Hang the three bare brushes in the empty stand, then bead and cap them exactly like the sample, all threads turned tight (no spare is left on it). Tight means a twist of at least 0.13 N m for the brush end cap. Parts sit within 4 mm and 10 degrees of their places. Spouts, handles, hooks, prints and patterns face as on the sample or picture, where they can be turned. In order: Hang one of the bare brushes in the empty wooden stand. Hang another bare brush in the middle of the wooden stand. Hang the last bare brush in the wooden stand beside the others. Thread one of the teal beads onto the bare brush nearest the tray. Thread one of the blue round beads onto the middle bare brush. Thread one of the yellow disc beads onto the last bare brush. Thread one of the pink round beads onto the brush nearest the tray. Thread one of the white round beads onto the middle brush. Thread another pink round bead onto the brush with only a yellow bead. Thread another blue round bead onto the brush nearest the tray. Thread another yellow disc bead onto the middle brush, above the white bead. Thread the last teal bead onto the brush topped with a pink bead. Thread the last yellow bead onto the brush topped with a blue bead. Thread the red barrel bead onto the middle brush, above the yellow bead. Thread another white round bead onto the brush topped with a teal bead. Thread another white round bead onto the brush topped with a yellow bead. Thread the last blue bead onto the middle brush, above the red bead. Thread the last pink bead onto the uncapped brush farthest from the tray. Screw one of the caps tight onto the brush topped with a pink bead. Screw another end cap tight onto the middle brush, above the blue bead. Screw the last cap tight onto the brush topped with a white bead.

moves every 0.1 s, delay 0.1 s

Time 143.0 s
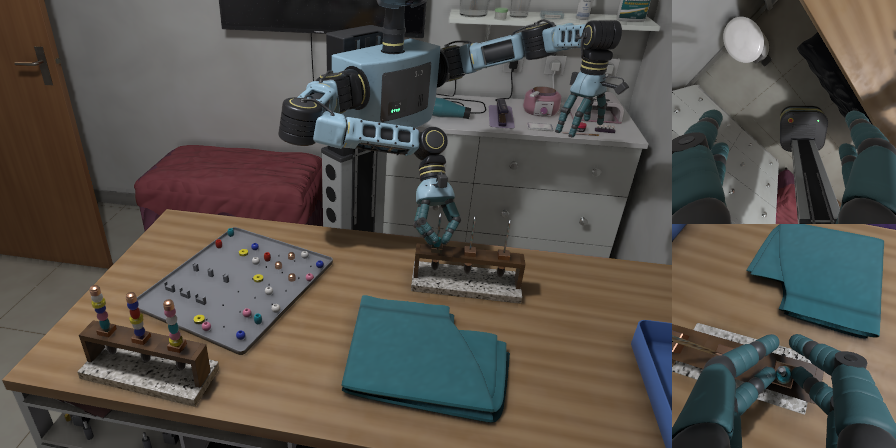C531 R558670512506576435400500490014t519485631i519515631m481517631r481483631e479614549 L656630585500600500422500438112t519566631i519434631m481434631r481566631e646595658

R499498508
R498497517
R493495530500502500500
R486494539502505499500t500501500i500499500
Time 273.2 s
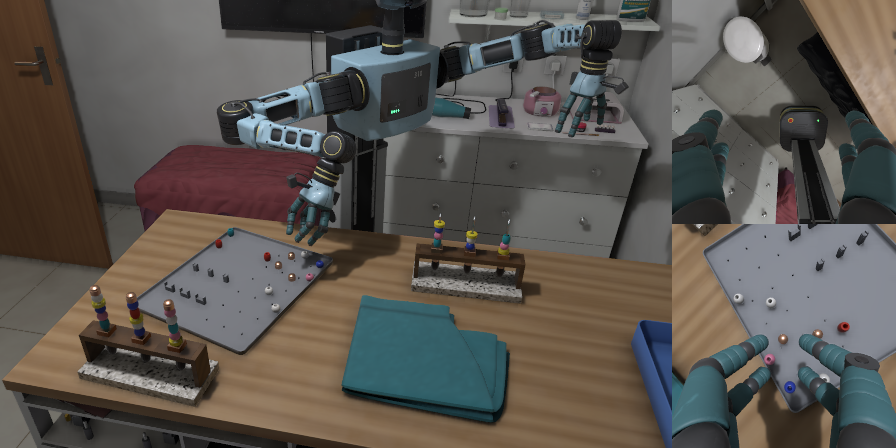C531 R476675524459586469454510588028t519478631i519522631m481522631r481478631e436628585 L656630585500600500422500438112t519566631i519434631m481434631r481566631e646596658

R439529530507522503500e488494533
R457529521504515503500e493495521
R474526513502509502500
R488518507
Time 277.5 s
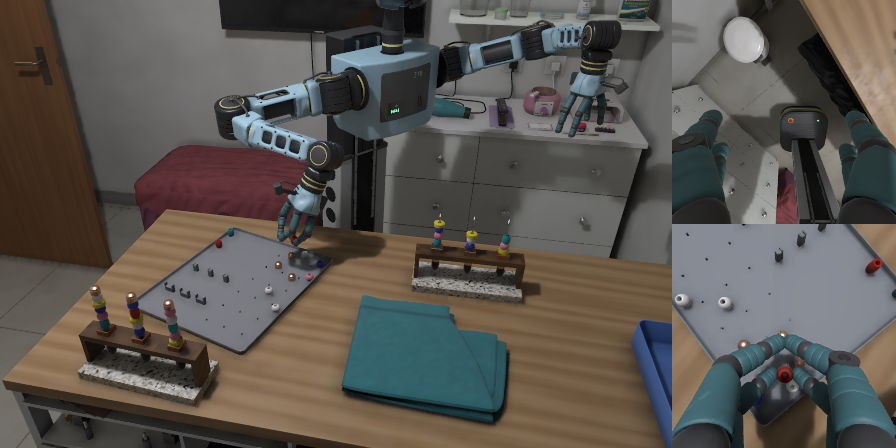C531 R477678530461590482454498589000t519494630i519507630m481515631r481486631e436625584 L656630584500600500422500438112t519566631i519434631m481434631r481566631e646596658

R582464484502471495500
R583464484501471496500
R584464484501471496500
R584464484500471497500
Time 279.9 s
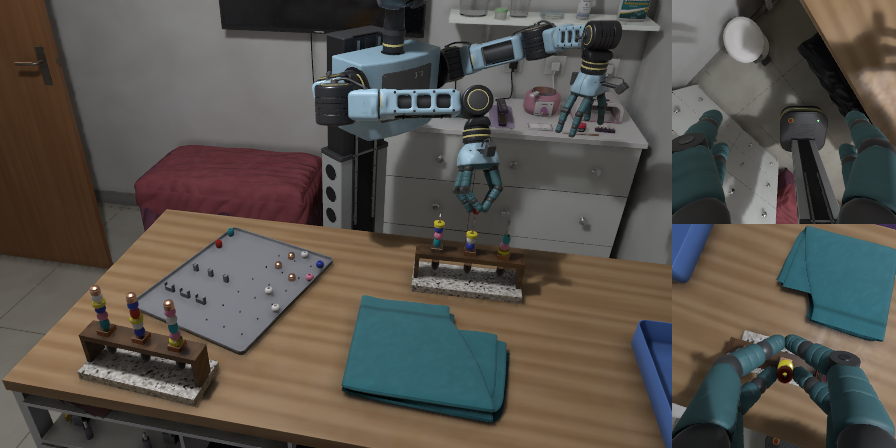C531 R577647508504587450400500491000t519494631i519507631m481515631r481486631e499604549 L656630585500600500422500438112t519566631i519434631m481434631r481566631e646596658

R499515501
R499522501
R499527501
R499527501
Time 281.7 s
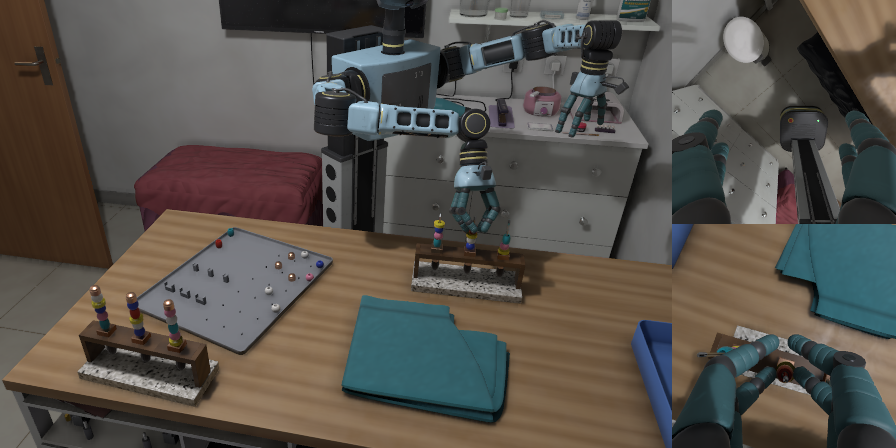C531 R577660508504587450400500491017t519483631i519516631m481519631r481482631e498609547 L656630585500600500422500438112t519566631i519434631m481434631r481566631e646596658

R499498508
R498497517
R495494534
R488493547500502500500
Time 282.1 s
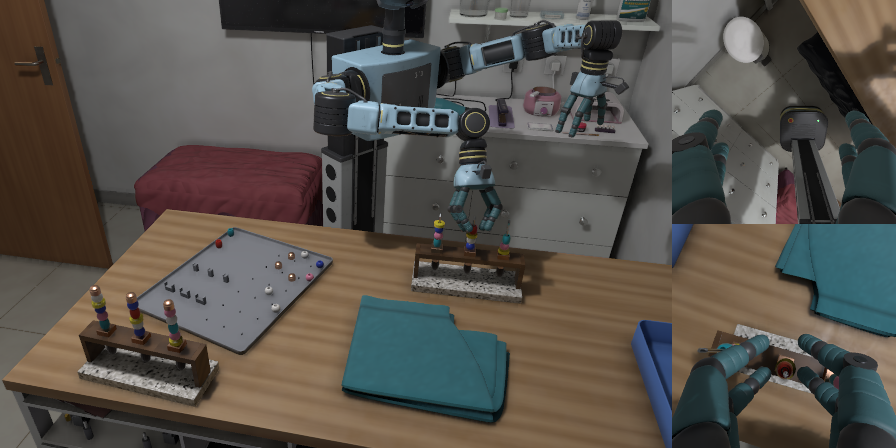C531 R576659511505586450400500491026t519479631i519521631m481521631r481478631e497608548 L656630584500600500422500438112t519566631i519434631m481434631r481566631e646596658

R470494551501508501500
R449497546501513501500
R430500532501517502500e452501506
R417504518501519503500e442506510
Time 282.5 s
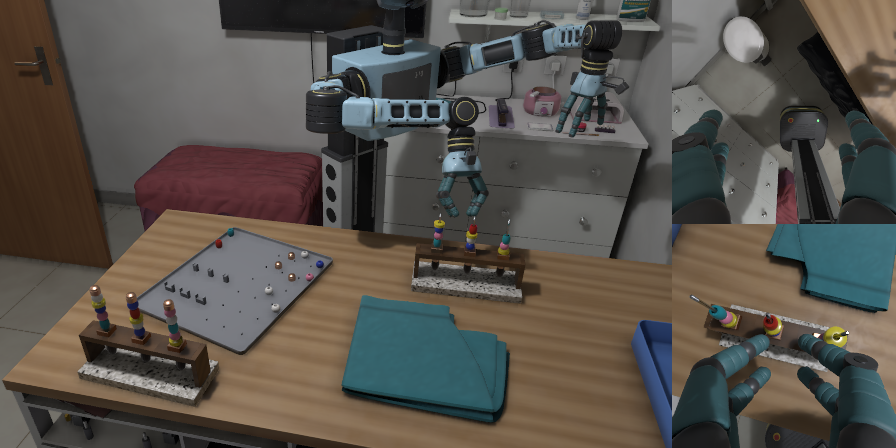C531 R567658525501586450400500498026t519479631i519521631m481521631r481478631e487608548 L656630585500600500422500438112t519566631i519434631m481434631r481566631e646596658

R412510503501520503500e438512515
R411514491500521503500e436517520
R412518483499521503500e438519525
R413519478498521503500
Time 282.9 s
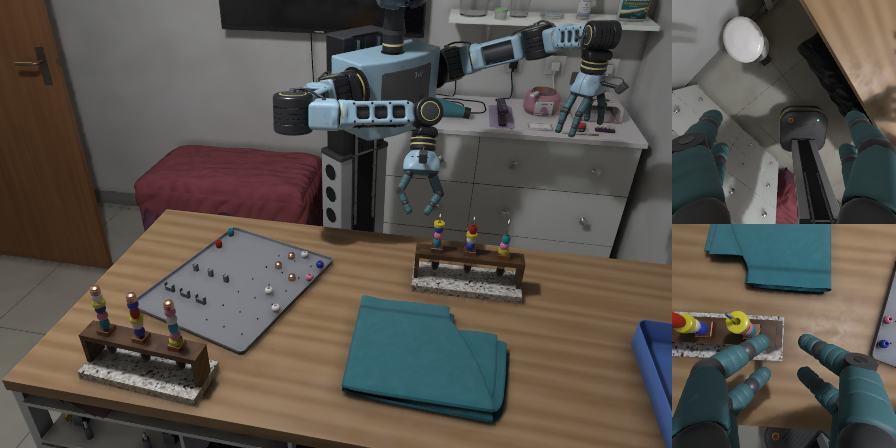C531 R540661526489586451402498519026t519479631i519521631m481522631r481478631e467612554 L656630585500600500422500438112t519566631i519434631m481434631r481566631e646596658

R414520475498520503500
R413521474497520504500
R413522474496520504500
R413521474495520504500
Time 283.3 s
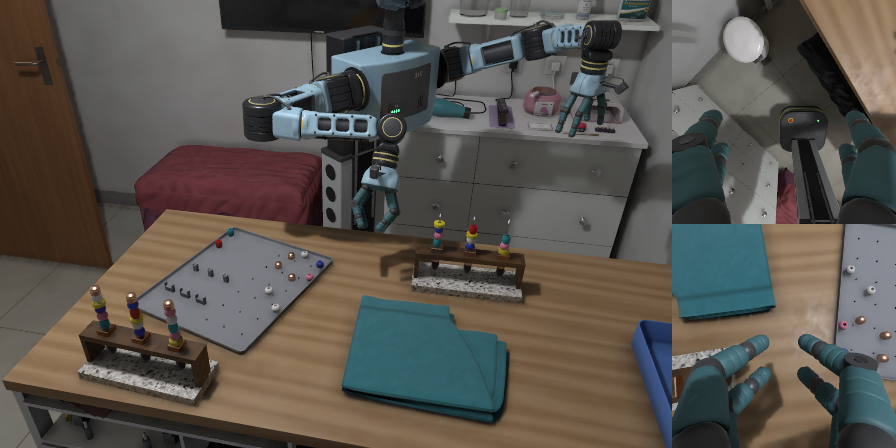C531 R513667517476585453408496539026t519479631i519521631m481522631r481478631e451619565 L656630585500600500422500438112t519566631i519434631m481434631r481566631e646596658

R413521474494520504500
R413521473493520504500
R413521473493520504500
R414522474492520504500e483511527
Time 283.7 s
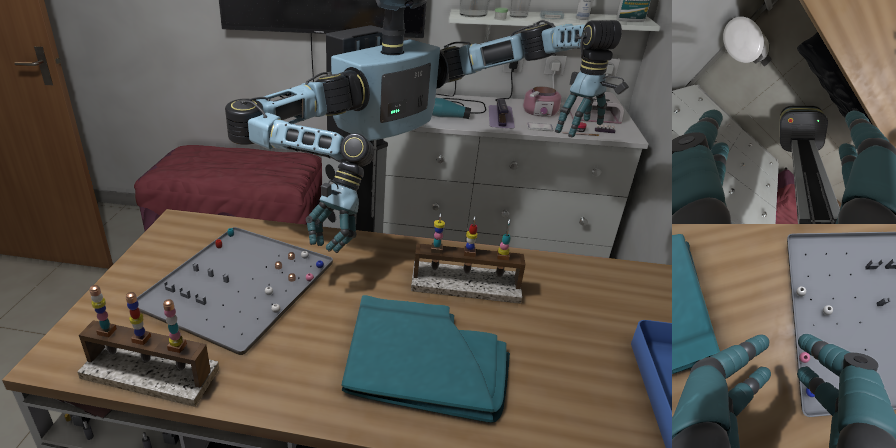C531 R487674509464581454419497558026t519479631i519521631m481522631r481478631e441623575 L656630585500600500422500438112t519566631i519434631m481434631r481566631e646596658

R421526476492518504500e488507519
R432530480493515503500e494506511
R452531487495511502500
R471527493
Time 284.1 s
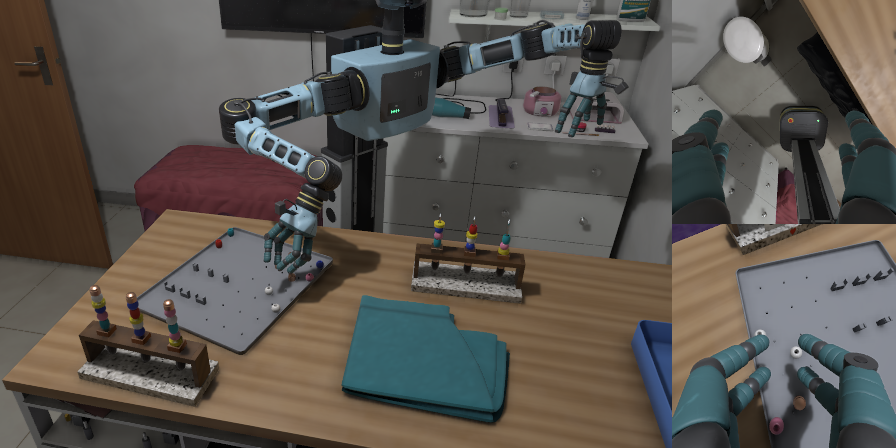C531 R463682501453577456431499572026t519479631i519521631m481522631r481478631e438625580 L656630584500600500422500438112t519566631i519434631m481434631r481566631e646596658

R486519498498503501500
hold
hold
hold
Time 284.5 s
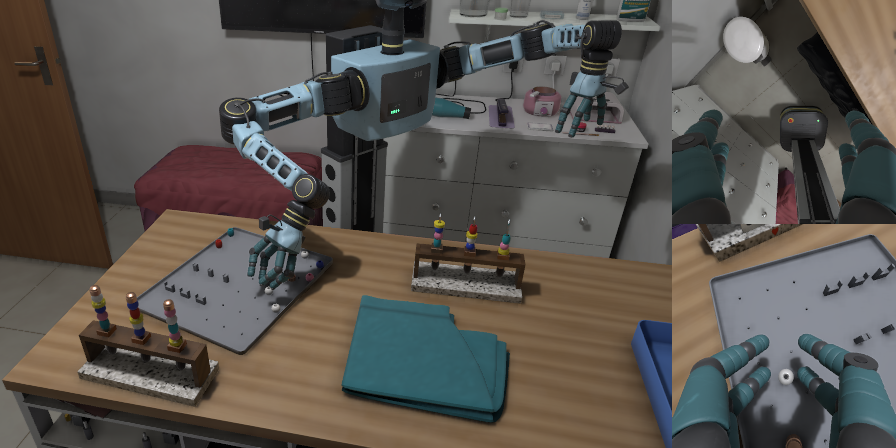C531 R458688499451576457434500575026t519479631i519521631m481522631r481478631e438625580 L656630584500600500422500438112t519566631i519434631m481434631r481566631e646596658

hold
hold
R501505503
R502511504
R502517504
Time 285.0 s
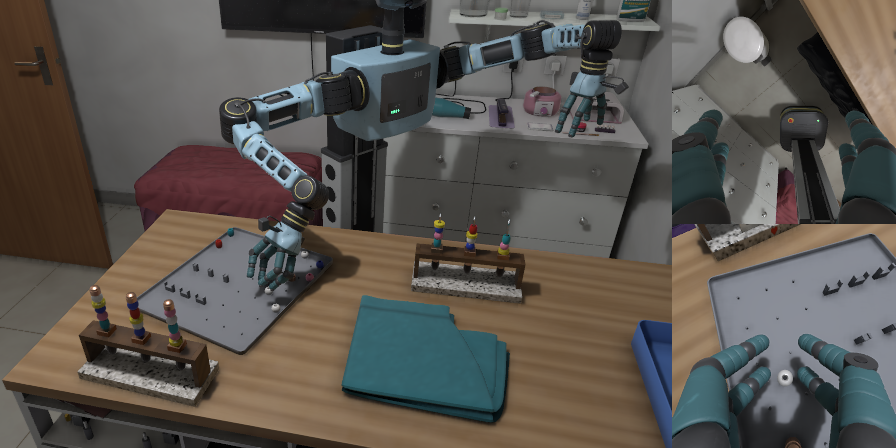C531 R458689499451576457434500575026t519479631i519521631m481522631r481478631e438625580 L656630584500600500422500438112t519566631i519434631m481434631r481566631e646596658

R501518503
R501513502
hold
hold
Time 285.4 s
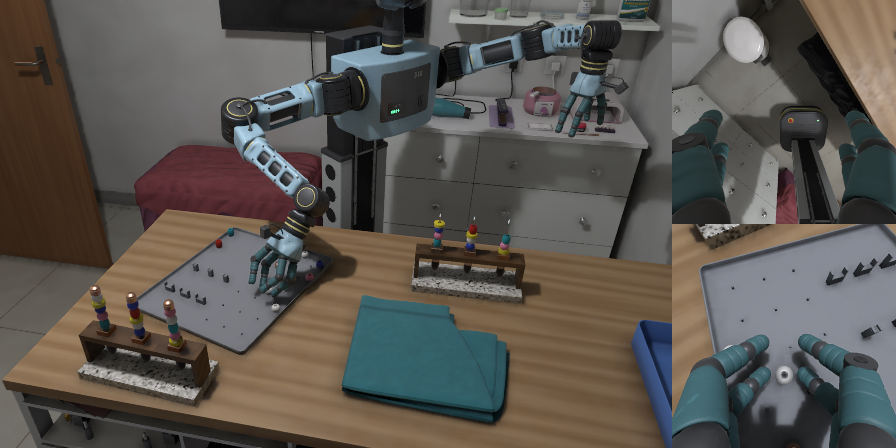C531 R458694500451575457434500575026t519479631i519521631m481522631r481478631e439625578 L656630584500600500422500438112t519566631i519434631m481434631r481566631e646596658

hold
hold
Rt500504500i500494500m500495500r500505500
hold
Rt500504500i500494500m500495500r500505500
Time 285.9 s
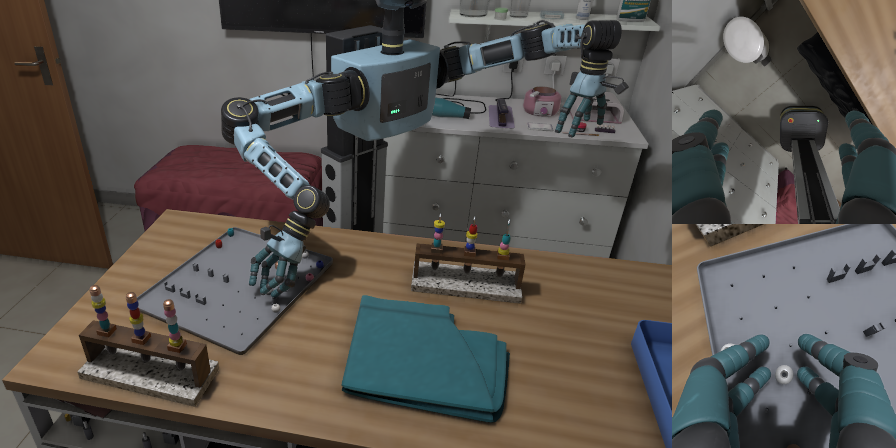C531 R458695500451576457434500575025t519480631i519520631m481521631r481479631e439625578 L656630584500600500422500438112t519566631i519434631m481434631r481566631e646596658

Rt500504500i500494500m500495500r500505500
Rt500504500i500494500m500495500r500505500
Rt500504500i500494500m500500499r500501500
Rt500504500i500494499m500500499
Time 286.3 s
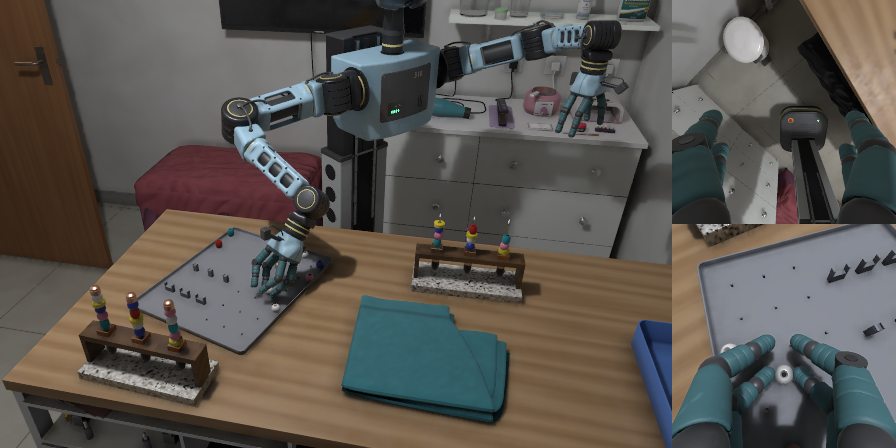C531 R458695500451576457434500575010t519486631i519512631m481516632r481484632e439625578 L656630584500600500422500438112t519566631i519434631m481434631r481566631e646596658

Rt500504500i500494499r500500499
Rt500504500i500495500
R500498501t500504500m500500501
R500492501t500505500m500501500
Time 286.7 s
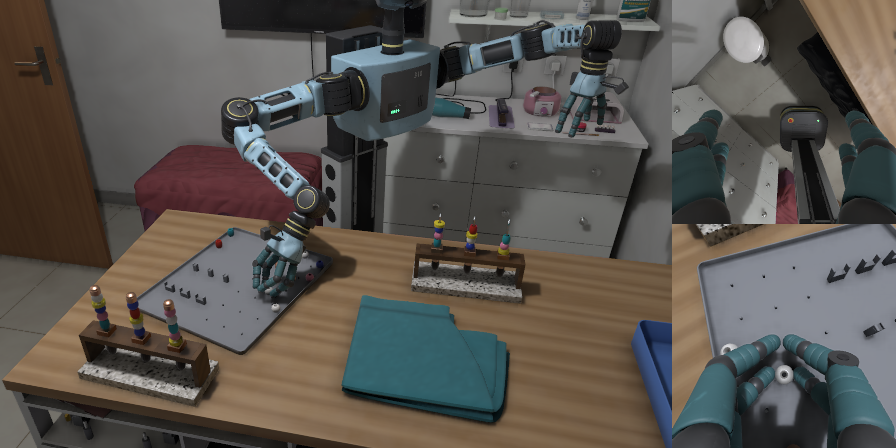C531 R458695500451576457434500575000t519490631i519506631m481517631r481483631e439625578 L656630584500600500422500438112t519566631i519434631m481434631r481566631e646596658

R502485501500499500500t500505500
R512476502500497500500t500502499i500496498m500496499r500504499
R526470503501495500500t500502498i500493497m500494498r500506498
R546468503502491499500t500503498i500492497m500492498r500507498
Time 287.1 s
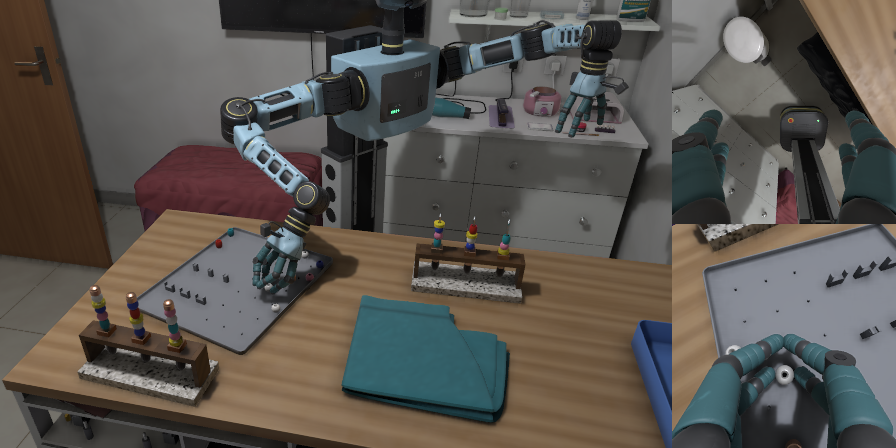C531 R460690500452576456433500574000t519493631i519506632m481517631r481484631e439625579 L656630584500600500422500438112t519566631i519434631m481434631r481566631e646596658

R562468503503488498500
R574469504503485498500
R580469504503484498500
R582469505503484498500
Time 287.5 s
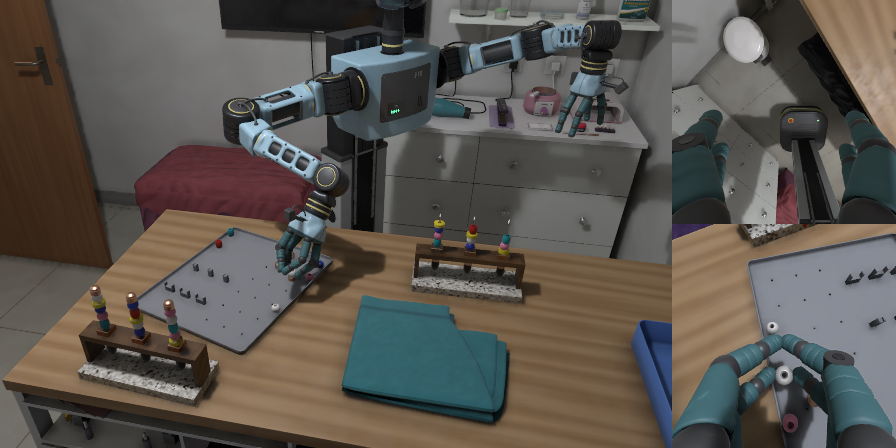C531 R476682500458578453425499567000t519492631i519504631m481516631r481484631e442623575 L656630584500600500422500438112t519566631i519434631m481434631r481566631e646596658

R582470505502484498500
R582470505502483498500t500503499e539483464 Le499499499
R583470505501483498500i500494497
R583469505501483499500i500495497
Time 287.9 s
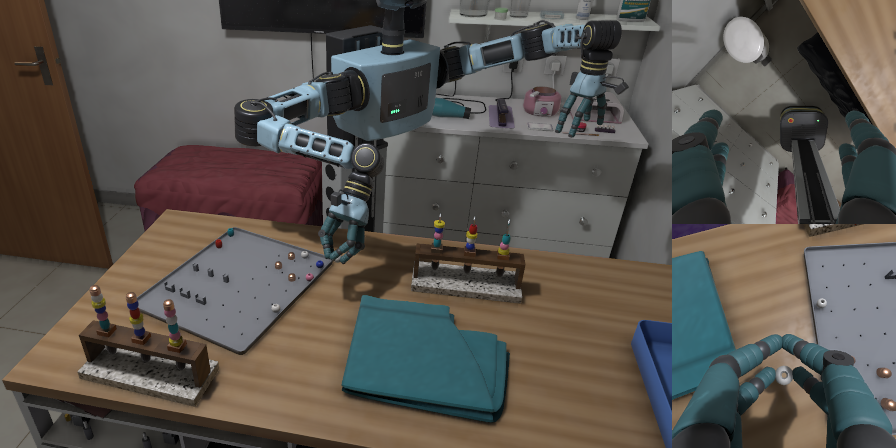C531 R505672502469580448414499550000t519492631i519504631m481516631r481484631e455618561 L656630584500600500422500438112t519566631i519434631m481434631r481566631e646595658

R583469505500483499500
R583469505500483499500
R583469505499483499500
R583470505499483499500i500495498
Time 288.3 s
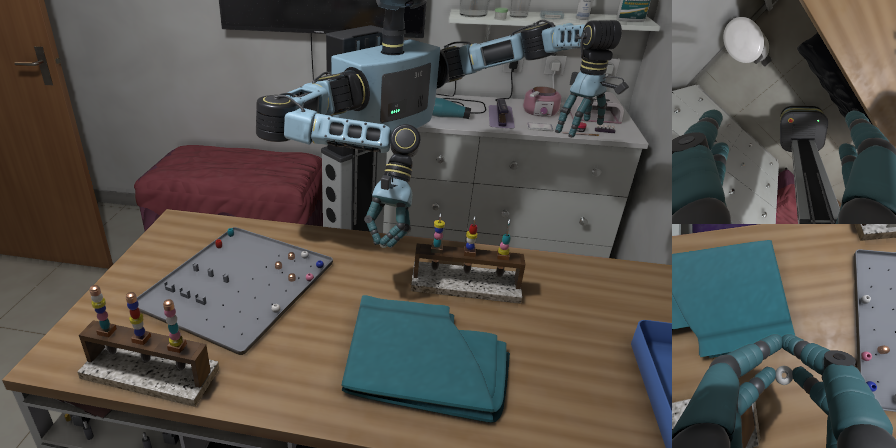C531 R531662502479580444406499534000t519492631i519505631m481516631r481484631e471612552 L656630584500600500422500438112t519566631i519434631m481434631r481566631e646595658

R583470505498483499500t500502499e559480486
R582470505498483499500e562481490
R582470505497483499500e562481495
R582471505497483499500
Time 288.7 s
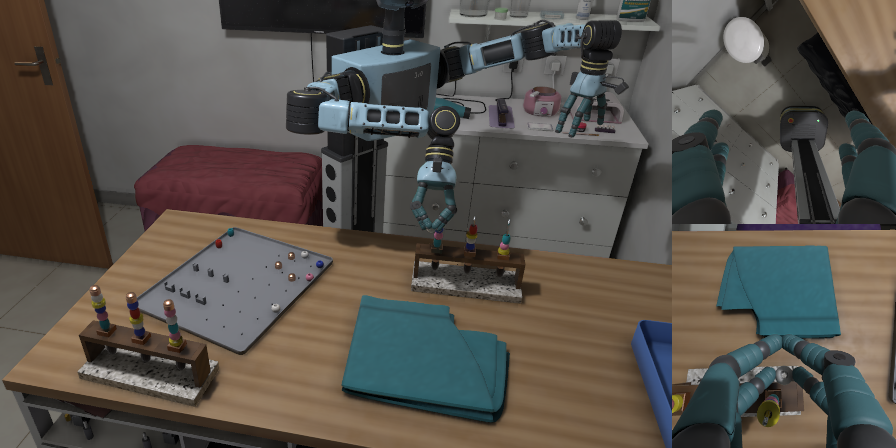C531 R557653503490579440401500517000t519492631i519505631m481516631r481484631e490606548 L656630584500600500422500438112t519566631i519434631m481434631r481566631e646595658

R581473505496483499500
R576480504496484500500i500496498
R567489504496486500500
R551498503496489500500
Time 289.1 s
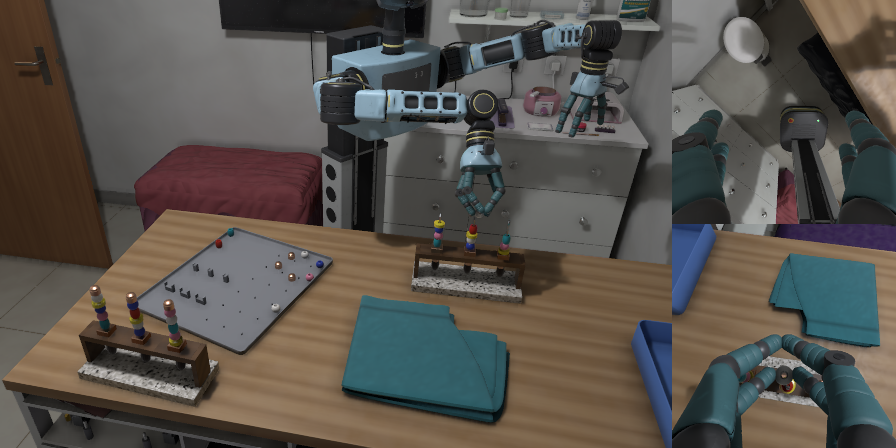C531 R583645505500578437400500500000t519492631i519504631m481516631r481484631e508603550 L656630585500600500422500438112t519566631i519434631m481434631r481566631e646595658

R535503502497492499500
R520504501
hold
hold
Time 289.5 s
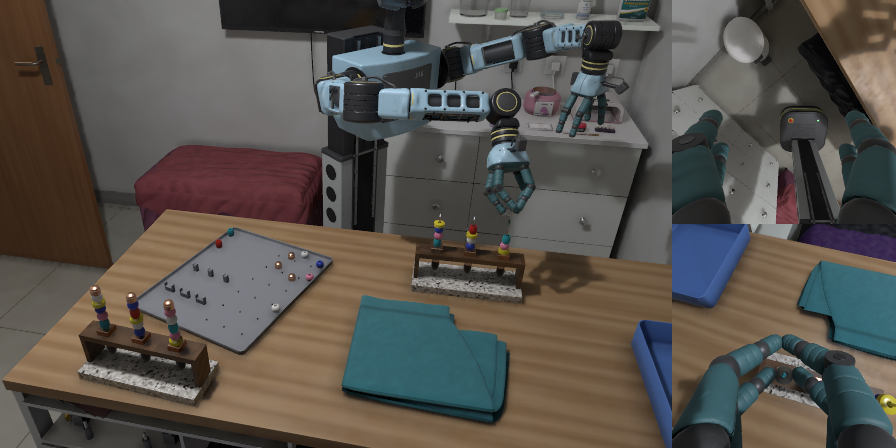C531 R594646505505576435400500492000t519492631i519505631m481516631r481484631e515603551 L656630585500600500422500438112t519566631i519434631m481434631r481566631e646595658

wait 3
Rt500502499
R498500500
R497500500
hold
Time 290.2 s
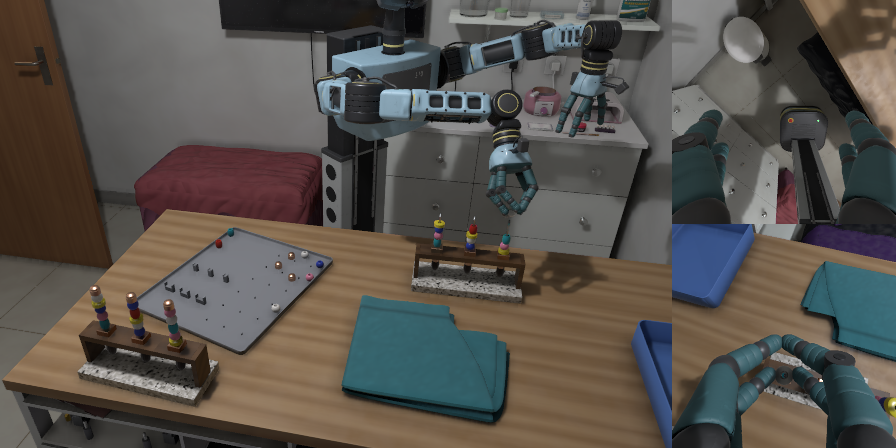C531 R595646505506576435400500491000t519492631i519505631m481516631r481484631e515604551 L656630585500600500422500438112t519566631i519434631m481434631r481566631e646595658

hold
hold
hold
R499503501
R499506501t500501499
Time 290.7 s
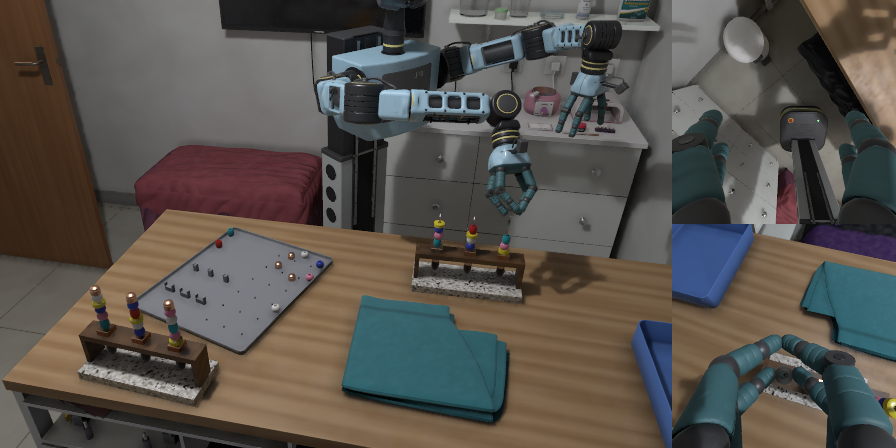C531 R594646505506576435400500491000t519492631i519504631m481516631r481484631e515604551 L656630585500600500422500438112t519566631i519434631m481434631r481566631e646595658

R499511501i500497498
R500514500
R500520501t500502499i500497498
R499525501
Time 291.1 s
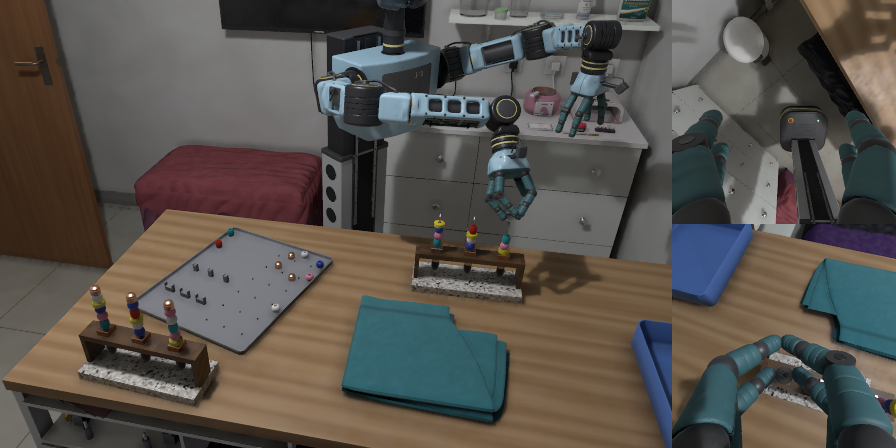C531 R594650505506576435400500491000t519491630i519504630m481516631r481484631e515605551 L656630585500600500422500438112t519566631i519434631m481434631r481566631e646595658

R499525501
R499521501
R499513501
hold
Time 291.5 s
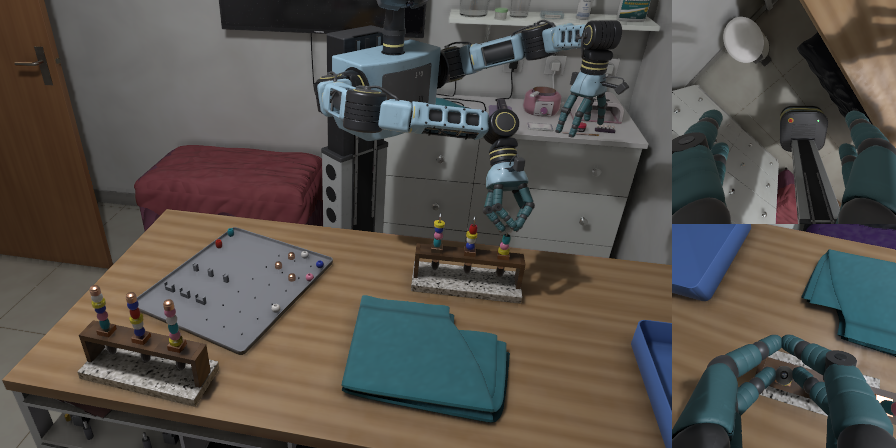C531 R595658505506576435400500491000t519491630i519504630m481516631r481484631e515608550 L656630585500600500422500438112t519566631i519434631m481434631r481566631e646595658

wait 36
Rt500502499
hold
hold
Ri500496499
hold
hold
Ri500496498
hold
hold
hold
hold
hold
hold
hold
hold
hold
hold
hold
Ri500497499m500495499
